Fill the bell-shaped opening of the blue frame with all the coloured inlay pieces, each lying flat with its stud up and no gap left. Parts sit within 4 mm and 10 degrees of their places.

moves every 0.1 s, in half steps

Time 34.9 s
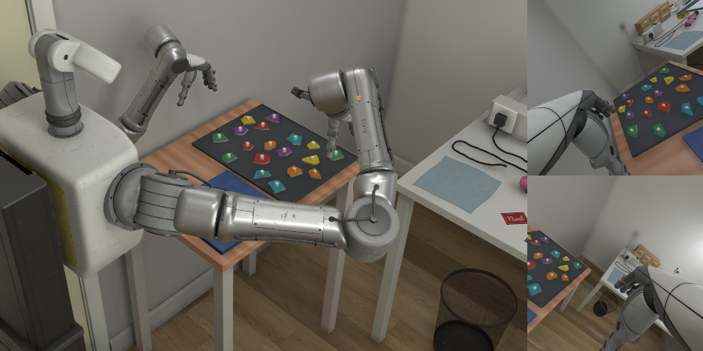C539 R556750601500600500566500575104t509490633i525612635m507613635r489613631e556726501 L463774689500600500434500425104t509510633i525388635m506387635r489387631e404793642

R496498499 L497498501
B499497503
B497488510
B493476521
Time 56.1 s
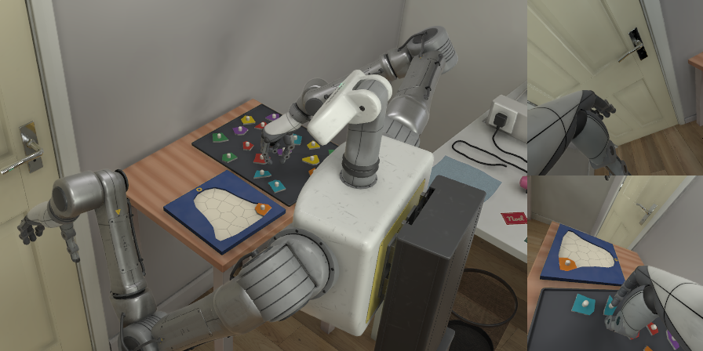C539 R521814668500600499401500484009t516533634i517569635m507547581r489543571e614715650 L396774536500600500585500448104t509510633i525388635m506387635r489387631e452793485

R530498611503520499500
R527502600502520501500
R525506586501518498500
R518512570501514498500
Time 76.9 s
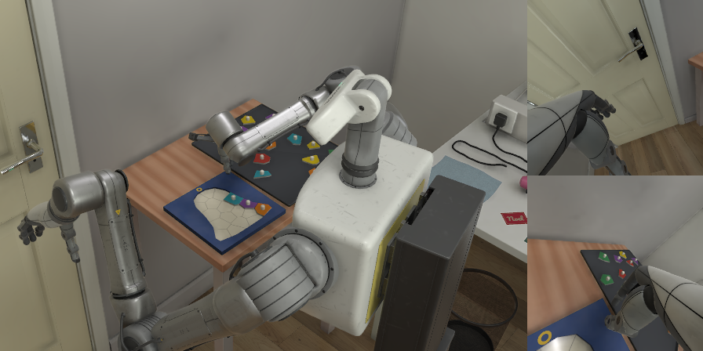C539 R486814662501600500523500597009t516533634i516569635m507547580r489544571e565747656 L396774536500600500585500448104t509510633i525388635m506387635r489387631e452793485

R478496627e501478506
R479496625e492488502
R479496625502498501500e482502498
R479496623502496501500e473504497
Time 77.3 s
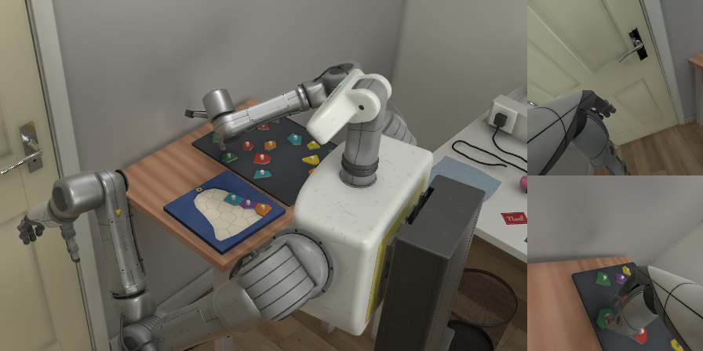C539 R481814688501600499521501598009t516533634i516569635m506547580r489544571e564744656 L396774536500600500585500448104t509510633i525388635m506387635r489387631e452793485

R480500614e467504495
R482504599503498502500e461506493
R487512578503498502500
R490516558
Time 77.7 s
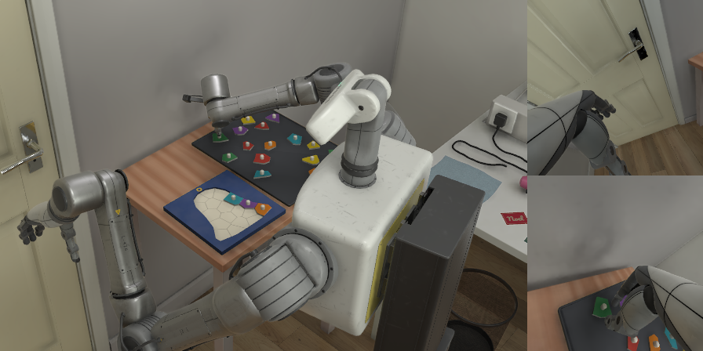C539 R478816708501600499520501598009t516533634i516569635m506547580r489544571e557744655 L396774536500600500585500448104t509510633i525388635m506387635r489387631e452793485

R494520534
R497520515
R501514503
hold
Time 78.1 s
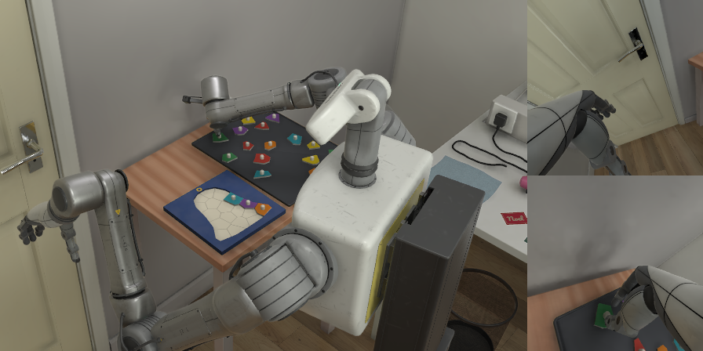C539 R477820711500600500520500598009t516533634i516569635m506547580r489544571e554747654 L396774536500600500585500448104t509510633i525388635m506387635r489387631e452793485

hold
hold
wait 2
R501496496
hold
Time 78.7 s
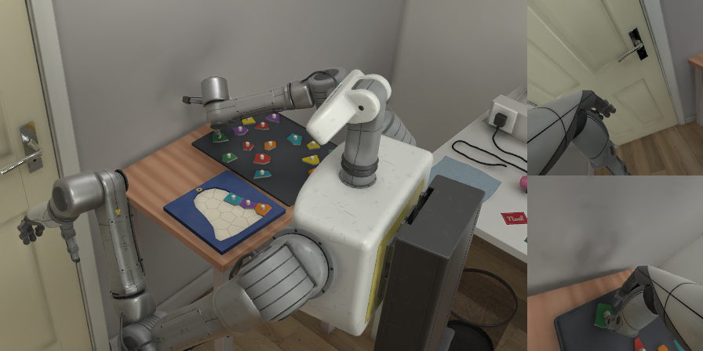C539 R477820711500600500520500598009t516533634i516569635m506547580r489544571e554747654 L396774536500600500585500448104t509510633i525388635m506387635r489387631e452793485

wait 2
R501500498
R501506498
R502512497i501500500
R502514497
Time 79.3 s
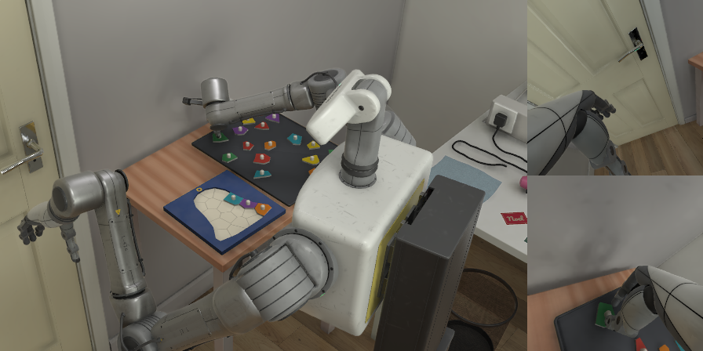C539 R477821711500600500520500598009t516533634i517569635m506547580r489544571e554748654 L396774536500600500585500448104t509510633i525388635m506387635r489387631e452793485

R501514498
R501510498i499500500
hold
hold
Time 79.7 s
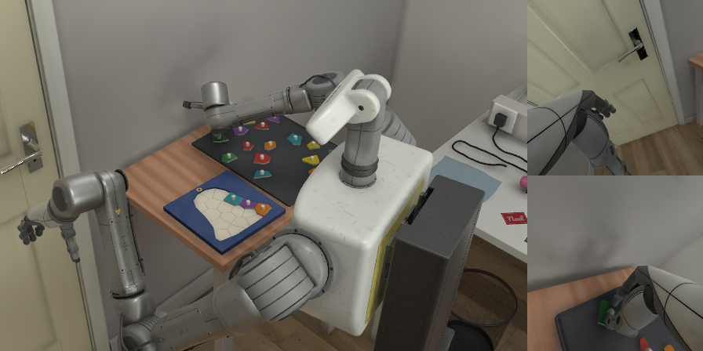C539 R477824711500600500520500598009t516533634i517569635m506547580r489544571e554749653 L396774536500600500585500448104t509510633i525388635m506387635r489387631e452793485

Rt500501500
Rt501504500i500496500
Rt501505500
Rt501505500i501495500
Rt501504500i501495500
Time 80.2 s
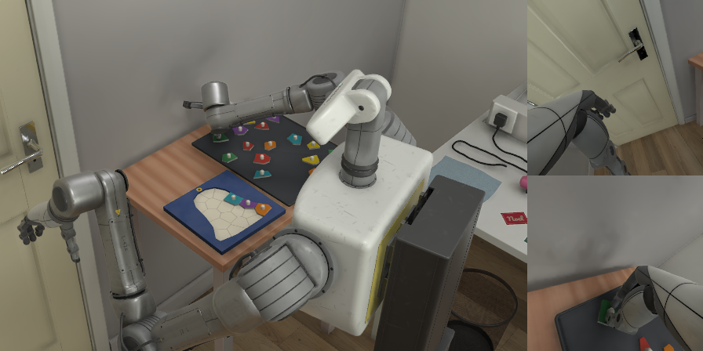C539 R477824711500600500520500598003t516538634i517565636m506547580r489544571e554749653 L396774536500600500585500448104t509510633i525388635m506387635r489387631e452793485

Rt501504500i501495500
Rt500502499i500498499
Rt500502499i500498499m500500498r500500499
Rm500500497r500500498
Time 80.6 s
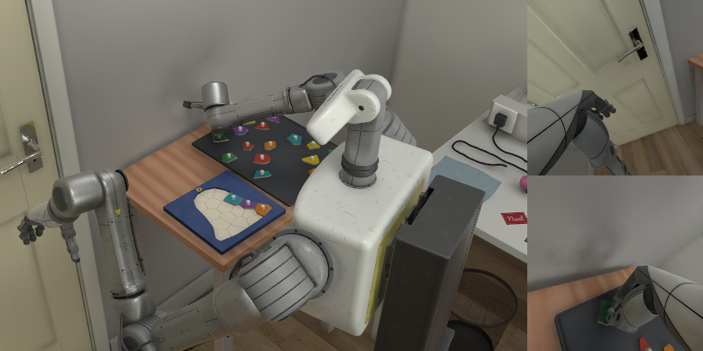C539 R477824711500600500520500598001t516538634i517563636m506548580r489544571e554749653 L396774536500600500585500448104t509510633i525388635m506387635r489387631e452793485

R502486497t500503499
R501472496m500499498r500500498
R502456487500494500500
R502450472500488500500
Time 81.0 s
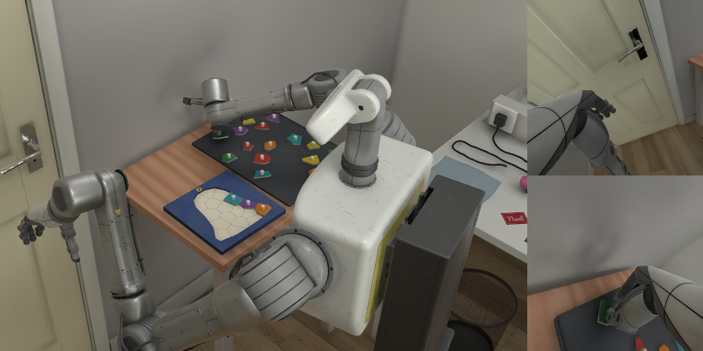C539 R477819711500600500518500598001t517538634i517564636m506547577r489544568e555747654 L396774536500600500585500448104t509510633i525388635m506387635r489387631e452793485

R504454457500476500500e539468514
R503466442500462500500e546470514
R503480435500446500500e557474512
R504490433498434499500e561476509
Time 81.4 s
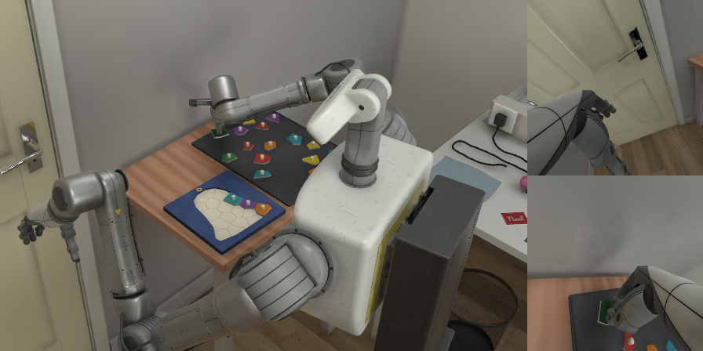C539 R478812700500600501493499600001t517538634i517564636m506547577r489544568e566741657 L396774536500600500585500448104t509510633i525388635m506387635r489387631e452793485

R505494431497424501500e565474507
R503496430497418501500e562472505
R504498428497414501500e555470503
R504498428499414502500e545472501
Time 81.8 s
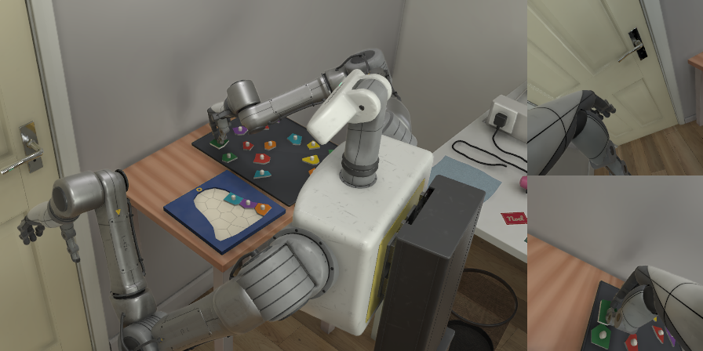C539 R478812686501600501440500580001t517538634i517564636m506547577r489544568e579735658 L396774536500600500585500448104t509510633i525388635m506387635r489387631e452793485

R503498430499414502500e533470500
R503498430497414501500e518462502
R503500430497414501500
R502498432499416502500
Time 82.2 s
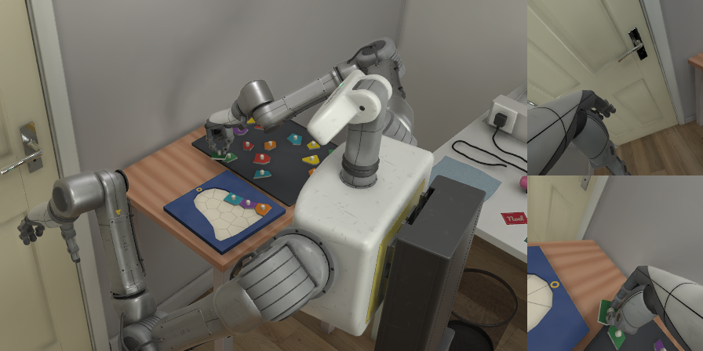C539 R479812672501600500405500532001t517538634i517564636m506547577r489544568e585727659 L396774536500600500585500448104t509510633i525388635m506387635r489387631e452793485

R503496435499420502500
R502496439498424499500
R503498442498426499500
R502498436500426500500
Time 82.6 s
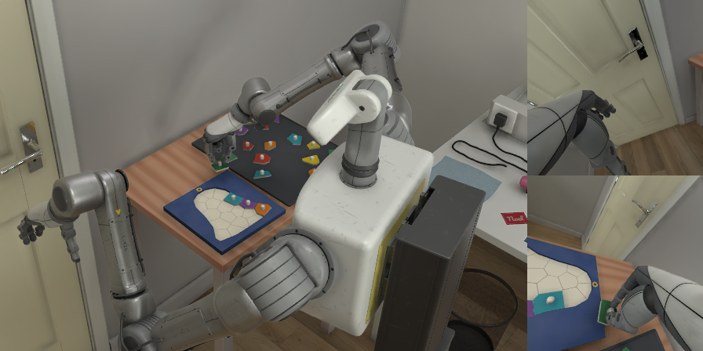C539 R480812660500600501403500477001t517538634i517564636m506547577r489544568e579716659 L396774536500600500585500448104t509510633i525388635m506387635r489387631e452793485

R502500429500430500500
R501504426498438499500
R501514433497452498500
R500526445498468499500
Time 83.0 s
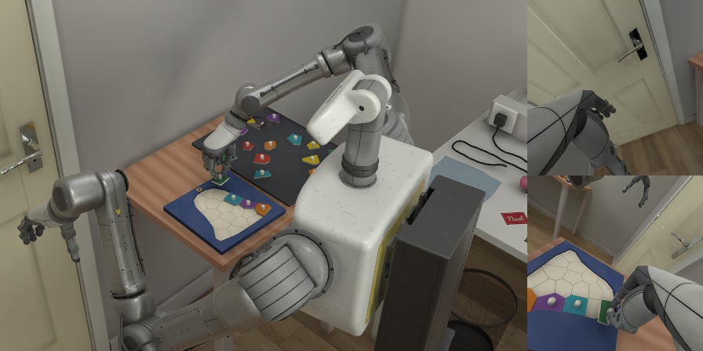C539 R480813648500600501419500441001t517538634i517564636m506547577r489544568e574720660 L396774536500600500585500448104t509510633i525388635m506387635r489387631e452793485

R501534462498482499500
R502530479
R500520493500498500500e481512499
R501510498
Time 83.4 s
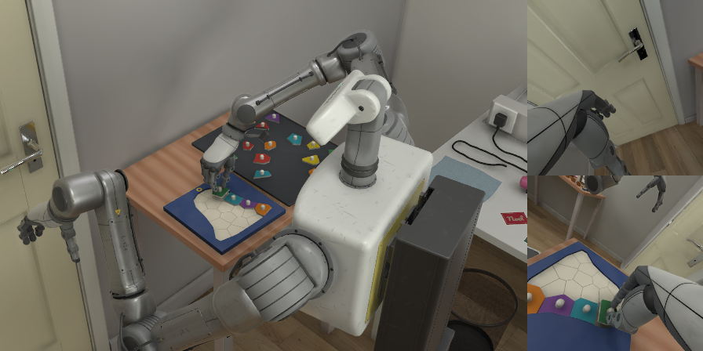C539 R480820642500600500426500432001t517538634i517564636m506547577r489544568e571724660 L396774536500600500585500448104t509510633i525388635m506387635r489387631e452793485

hold
hold
hold
hold
R499500497
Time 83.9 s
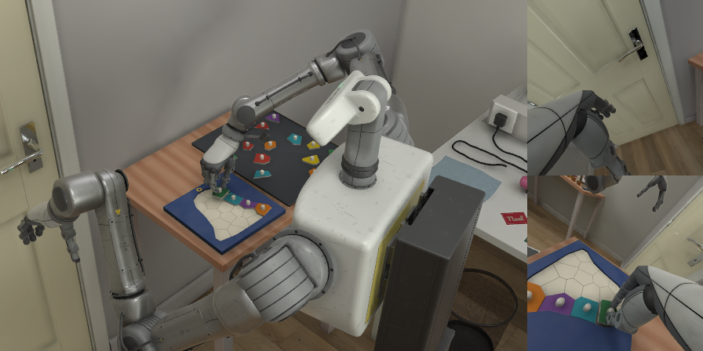C539 R480821642500600500426500432001t517538634i517564636m506547577r489544568e571723660 L396774536500600500585500448104t509510633i525388635m506387635r489387631e452793485

R499504497
R502506497
R504504498
R504504498500502500500
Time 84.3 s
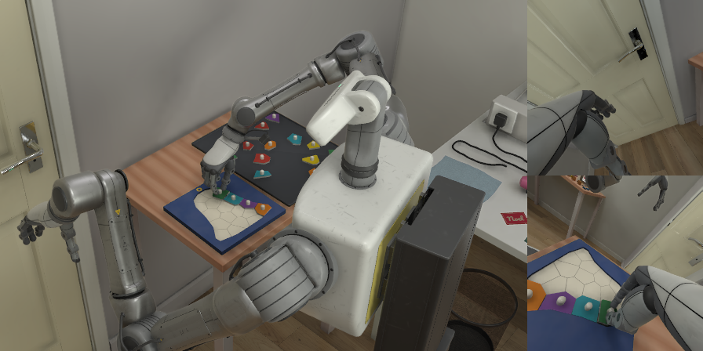C539 R480822642500600500426500432001t517538634i517564636m506547577r489544568e571724660 L396774536500600500585500448104t509510633i525388635m506387635r489387631e452793485

R504502498
R506502499500502500500
hold
hold
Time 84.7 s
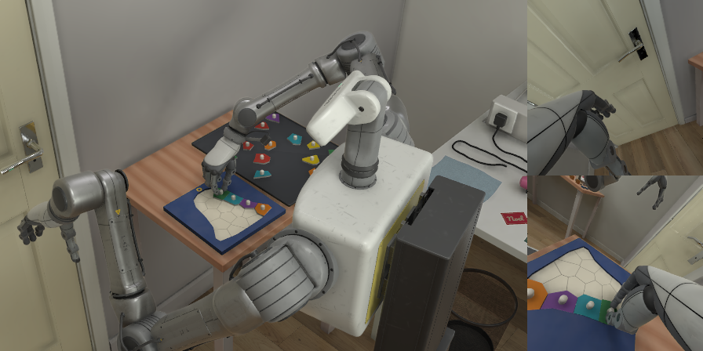C539 R481823642500600500425500433001t517538634i517564636m506547577r489544568e571724660 L396774536500600500585500448104t509510633i525388635m506387635r489387631e452793485

hold
R499496497t500501500i500499500
Rt500501500i500500501
Rt500499500i500501500
R502496497
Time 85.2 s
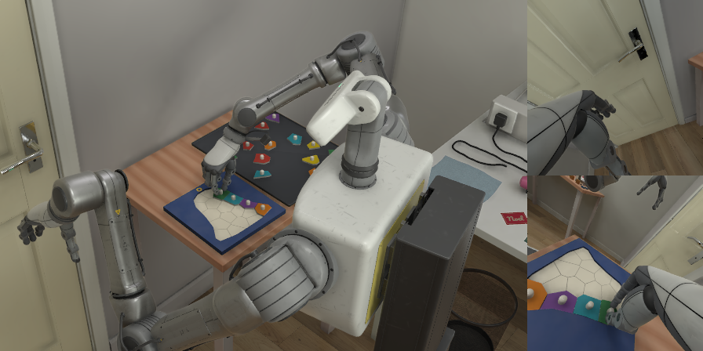C539 R481822642500600500425500433002t516538634i517564636m506547577r489544568e571724660 L396774536500600500585500448104t509510633i525388635m506387635r489387631e452793485

Rt500499500i500501499
R501494498t500498500i500502500
R499484497t499496500i499504500
R504470501500502500500i499504500m500500501r500500501
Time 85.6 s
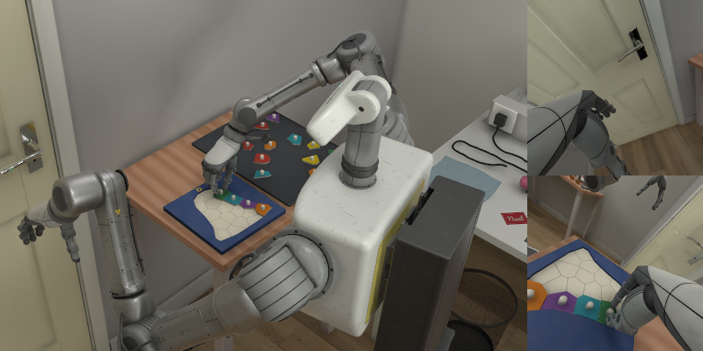C539 R481821642500600500426500433005t516535634i517566636m506547577r489544568e572724660 L396774536500600500585500448104t509510633i525388635m506387635r489387631e452793485

R522462514500514500500m500500502r500500502
R544462534500528500500m500500502r500500502
R570472554500544500500m500500502r500500502
R586484569500554500500e580452488
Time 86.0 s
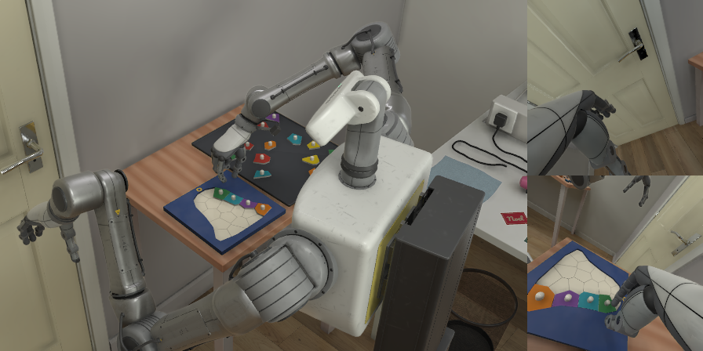C539 R489815649500600500414500448009t516533634i517568636m506547579r489544570e583716659 L396774536500600500585500448104t509510633i525388635m506387635r489387631e452793485

R589496571500560500500e578456484
R581504566502562501500e573478484
R567514551500552500500e559500487
R552518537500538500500e545516489
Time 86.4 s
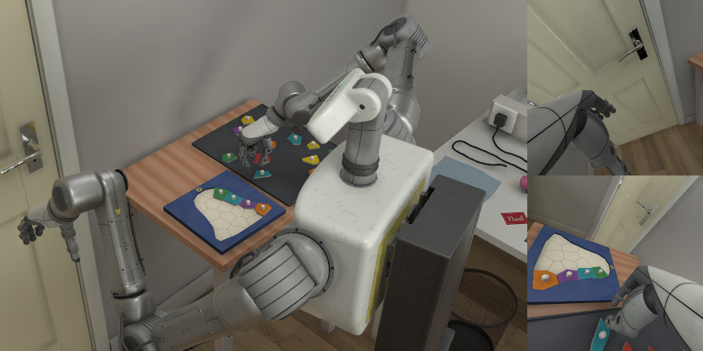C539 R506815663500600500401500487009t516533634i517569636m507547580r489544571e598710656 L396774536500600500585500448104t509510633i525388635m506387635r489387631e452793485

R533524522502522501500e525520495
R517522511e507518500
R504514501e496512502
R501504498500500500500e497510501
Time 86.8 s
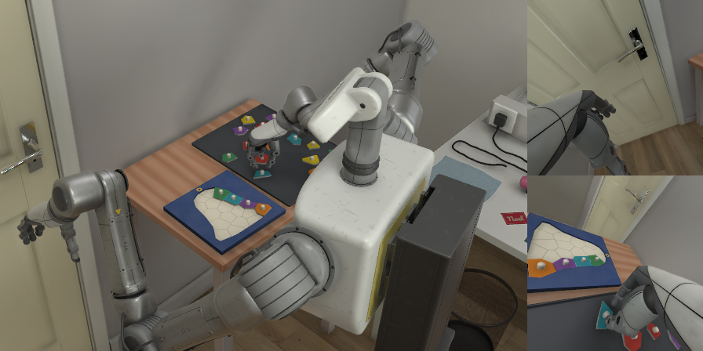C539 R510820667500600500400500496009t516533634i517569636m507547580r489544571e602713655 L396774536500600500585500448104t509510633i525388635m506387635r489387631e452793485

Re497506501
hold
hold
R501504496
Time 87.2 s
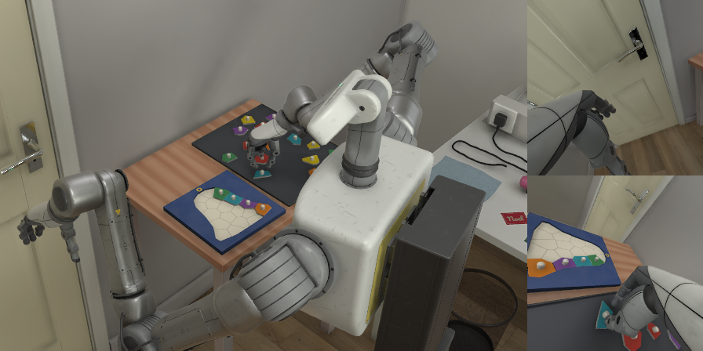C539 R510820667500600500400500497009t516533634i517569636m507547580r489544571e602714655 L396774536500600500585500448104t509510633i525388635m506387635r489387631e452793485

R501508496
R501514496
R499516497
R499514497
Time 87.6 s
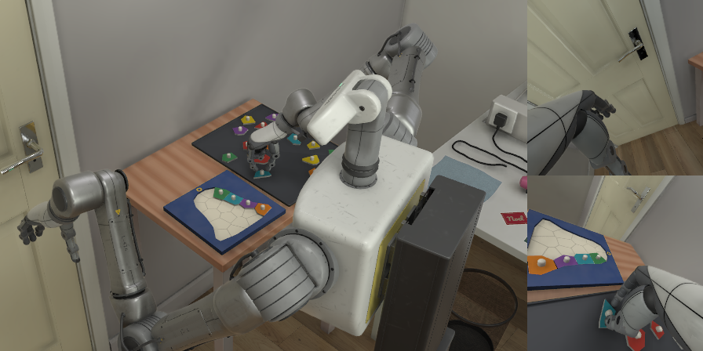C539 R510823667500600500400500497009t516533634i517569636m507547580r489544571e602716655 L396774536500600500585500448104t509510633i525388635m506387635r489387631e452793485

R499510497
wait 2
R502498497
hold
Rt500502500i500498500
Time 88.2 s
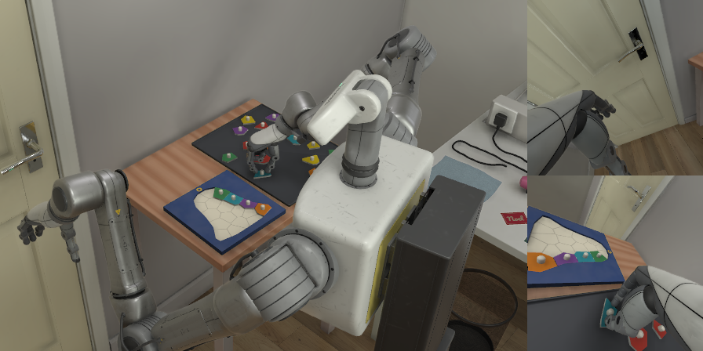C539 R510824667500600500400500496009t516533634i517569636m507547580r489544571e602717655 L396774536500600500585500448104t509510633i525388635m506387635r489387631e452793485

Rt501505500i500495500
Rt501505500i500494500
Rt501505500i500500499
Rt500503499i500496499m500500499
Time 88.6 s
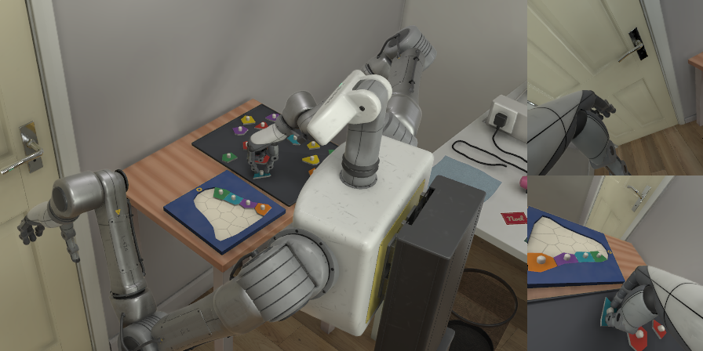C539 R510824667500600500400500496002t516538635i517565635m507547580r489544571e602717655 L396774536500600500585500448104t509510633i525388635m506387635r489387631e452793485

Rt500503499i500496499m500500498r500500498
R501496496m500500497
R501486496r500500498
R502474494t500503499
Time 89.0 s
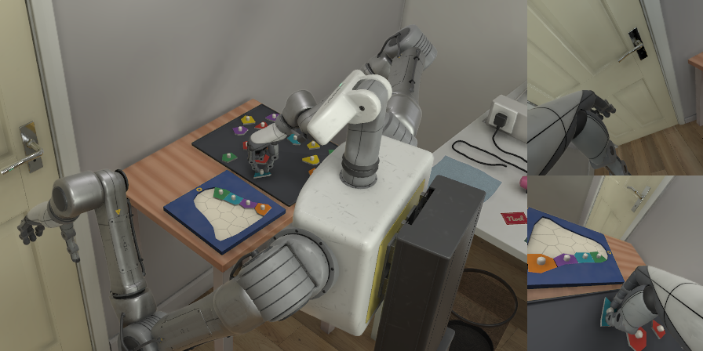C539 R510823667500600500400500497001t516538634i517563635m507547577r489544569e602717655 L396774536500600500585500448104t509510633i525388635m506387635r489387631e452793485

R499458483500496500500m500500499r500500499
R498448467500490500500
R492452437500482500500
R489464408500474500500
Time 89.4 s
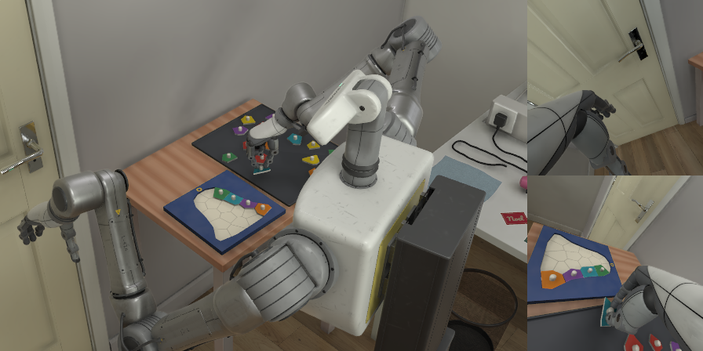C539 R509814658500600500401500488001t517538634i517563635m507547577r489544568e603710654 L396774536500600500585500448104t509510633i525388635m506387635r489387631e452793485

R486480387500468500500
R487492379500466500500
R486500376500466500500
R488502381498466499500e463522512
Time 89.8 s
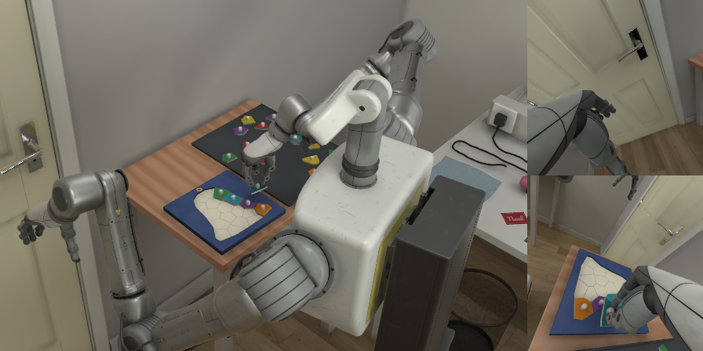C539 R506812634500600501407500464001t517538634i517563635m507547577r489544568e602712655 L396774536500600500585500448104t509510633i525388635m506387635r489387631e452793485

R489506394498466499500e460520514
R489512408498468499500e460526514
R492526432500476500500e463534512
R495532456499486502500
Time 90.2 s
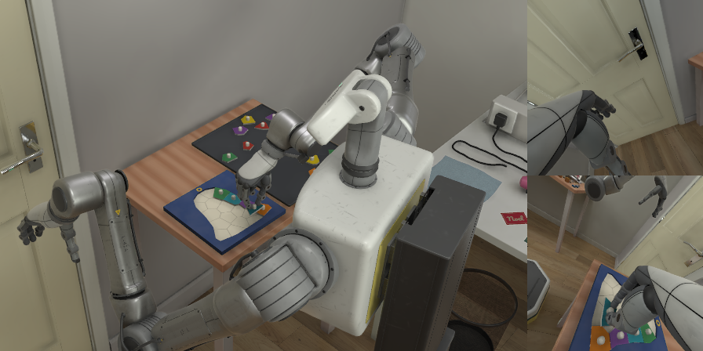C539 R504816618500600501415501447001t517538634i517563635m507547577r489544568e595717657 L396774536500600500585500448104t509510633i525388635m506387635r489387631e452793485

R500532478
R502524489500498500500
R501512496
R499504497500500500500
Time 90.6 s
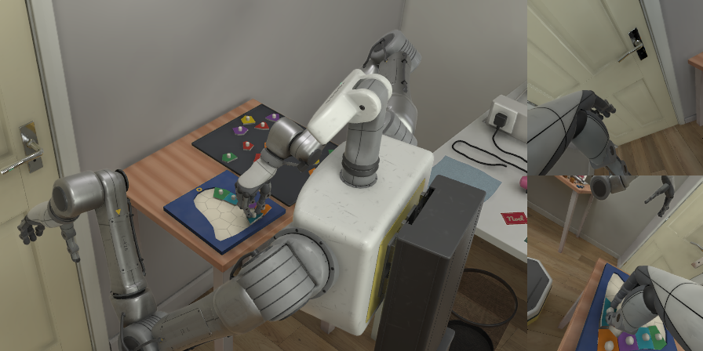C539 R504820616500600501416500445001t517538634i517563635m507547577r489544568e593722658 L396774536500600500585500448104t509510633i525388635m506387635r489387631e452793485

hold
hold
R500500500500504500500
R502502501500508500500
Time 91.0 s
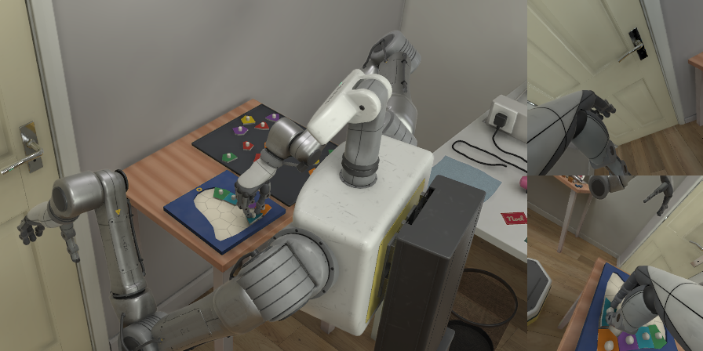C539 R504821617500600500415500447001t517538634i517563635m507547577r489544568e593723658 L396774536500600500585500448104t509510633i525388635m506387635r489387631e452793485

R502504501
R501506498
R502506497
R502504497
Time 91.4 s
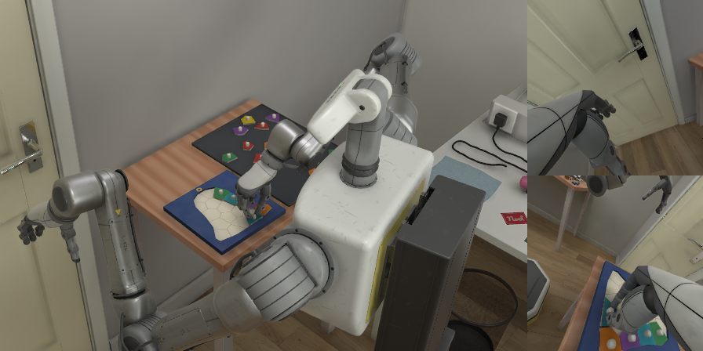C539 R504822617500600500414500448001t517538634i517563635m507547577r489544568e594724657 L396774536500600500585500448104t509510633i525388635m506387635r489387631e452793485

R504502498
R504502498
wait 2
Rt500501500
R501496496i500499500
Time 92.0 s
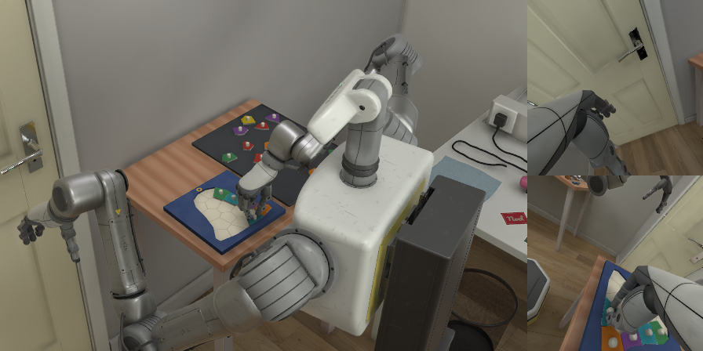C539 R505823617500600500414500448001t516538634i517563635m507547577r489544568e594725657 L396774536500600500585500448104t509510633i525388635m506387635r489387631e452793485

Rt500499500i500501500
hold
R501498498t500499500i500501500
R501496498t500499500i500502500
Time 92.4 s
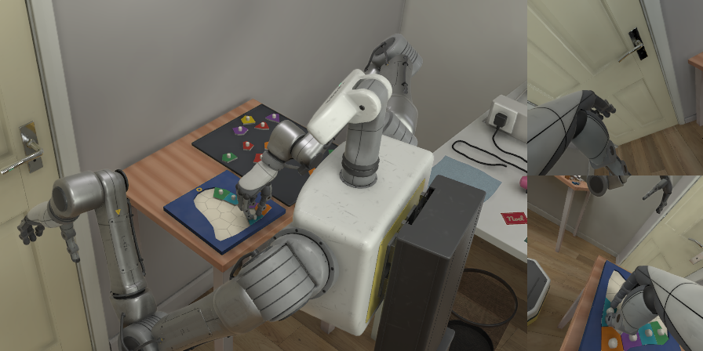C539 R505823617500600500414500448003t516537634i517564635m507547577r489544568e594725657 L396774536500600500585500448104t509510633i525388635m506387635r489387631e452793485

R501484498t499497500i499504500
R500472500500502500500m500500501r500500501
R499464519500508500500m500500502r500500502
R498462542500518500500t500499500m500500502r500500502
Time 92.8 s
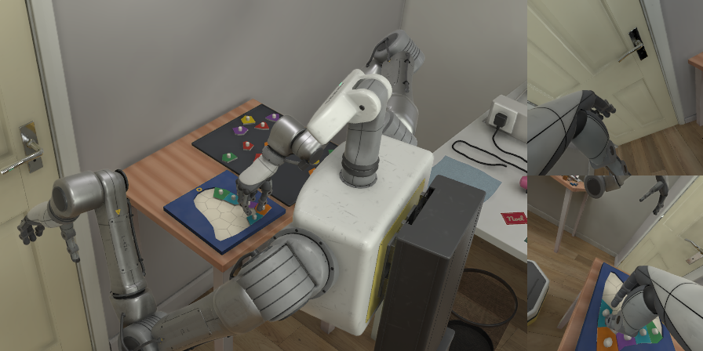C539 R505818619500600500413500450007t516534634i516567635m507547578r489544569e596721657 L396774536500600500585500448104t509510633i525388635m506387635r489387631e452793485

R496470574500534500500t500499500i500501500m500500502r500500502
R495482598500550500500
R495492612500564500500m500500501
R494498618502574501500
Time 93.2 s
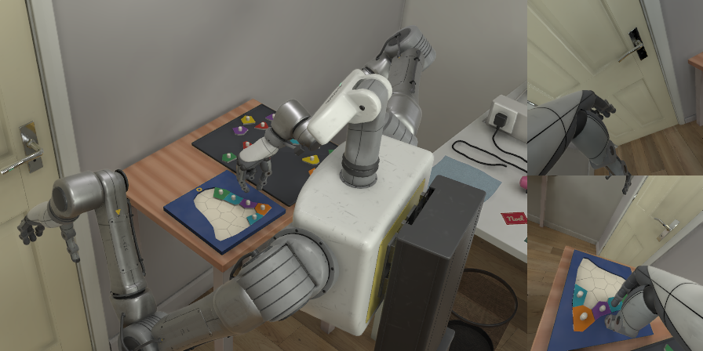C539 R503814638500600499402500481008t516533634i517568635m507547580r489544571e602718655 L396774536500600500585500448104t509510633i525388635m506387635r489387631e452793485

R493500623502578501500
R492498624502580501500
R492498624502580501500
R493498623503580499500e482534505
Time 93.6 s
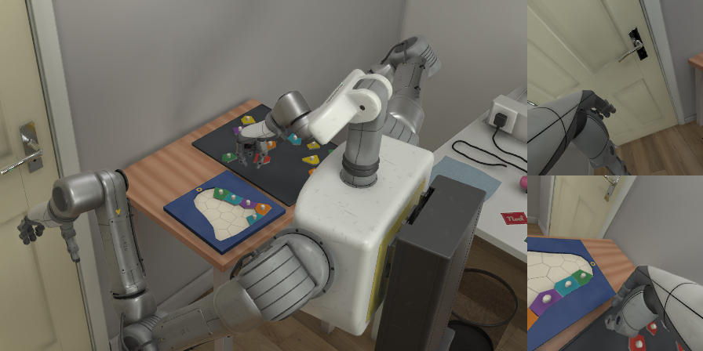C539 R502814663500600499407501536009t516533634i517568635m507547580r489544571e605724654 L396774536500600500585500448104t509510633i525388635m506387635r489387631e452793485

R492498620503580499500e471536507
R492498617504578501500e460540510
R494502607504572501500e458540508
R496506593503564499500
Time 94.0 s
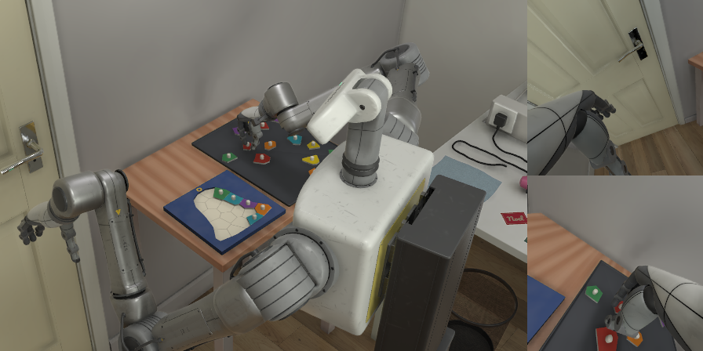C539 R500814685500600499434501575009t516533634i517568635m507547580r489544571e599730656 L396774536500600500585500448104t509510633i525388635m506387635r489387631e452793485

R495510573503546499500
R495518554503528499500
R498522532503514499500
R500520514
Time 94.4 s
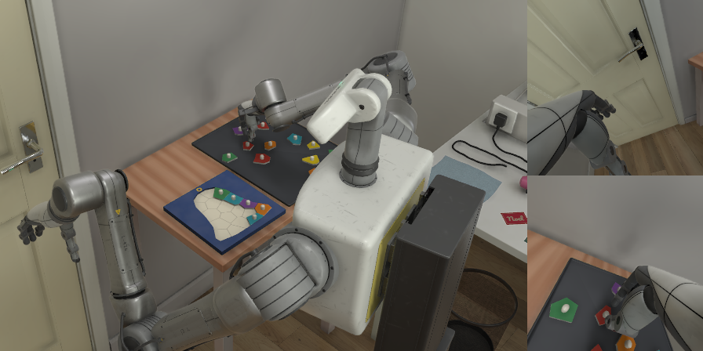C539 R499818701500600499459501591009t516533634i517568635m507547580r489544571e592736657 L396774536500600500585500448104t509510633i525388635m506387635r489387631e452793485

R501512503
hold
hold
hold
R499502497
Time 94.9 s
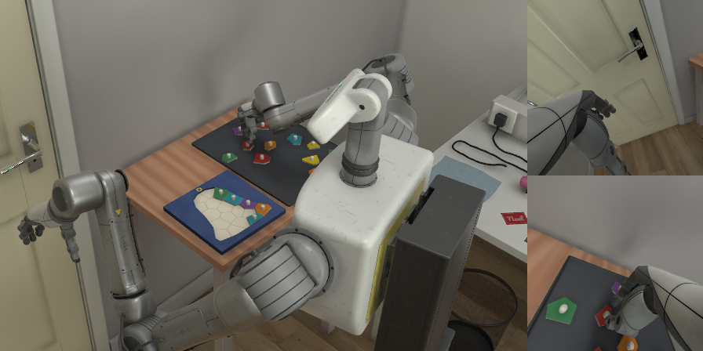C539 R499820701500600500459500591009t516533634i517568635m507547580r489544571e592738656 L396774536500600500585500448104t509510633i525388635m506387635r489387631e452793485

R501508498
R501512498
R501514498
R501514496
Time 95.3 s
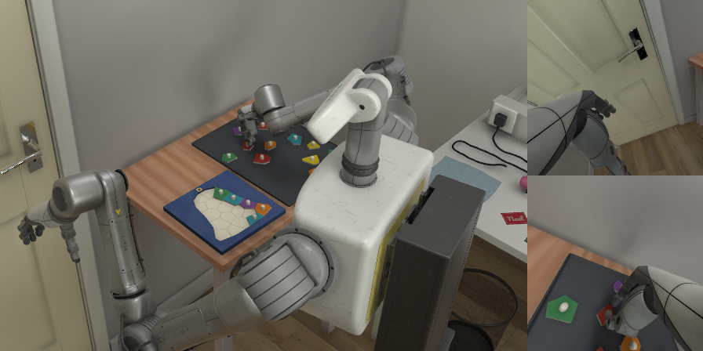C539 R499822701500600500459500591009t516533634i517568635m507547580r489544571e591739656 L396774536500600500585500448104t509510633i525388635m506387635r489387631e452793485

R501510496
R501504498
hold
hold
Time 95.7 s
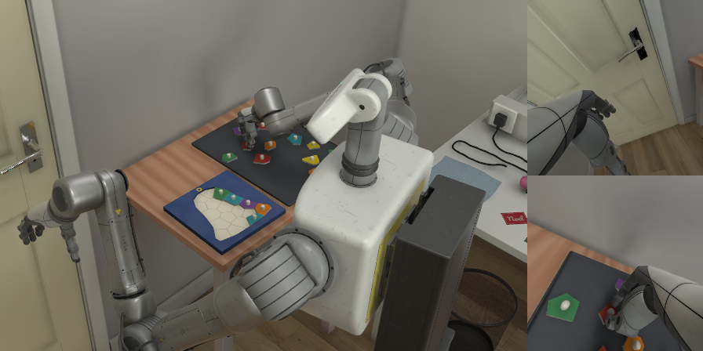C539 R499824701500600500459500591008t516533634i517568635m507547580r489544571e591741656 L396774536500600500585500448104t509510633i525388635m506387635r489387631e452793485

hold
Rt501503500i500497500
Rt501505500i500496500
Ri501495500
Rt501504500i501495500
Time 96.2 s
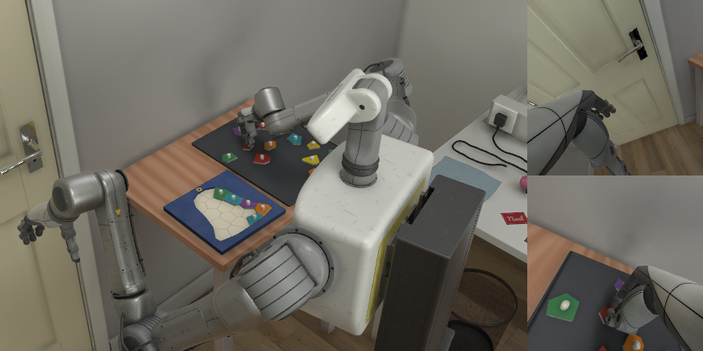C539 R499824701500600500459500591002t516537634i517564635m507547580r489544571e591741656 L396774536500600500585500448104t509510633i525388635m506387635r489387631e452793485

Rt501504500i501495500
Rt500501499i500499499
Rt500502499i500498499m500500499r500500499
Rm500500498r500500498
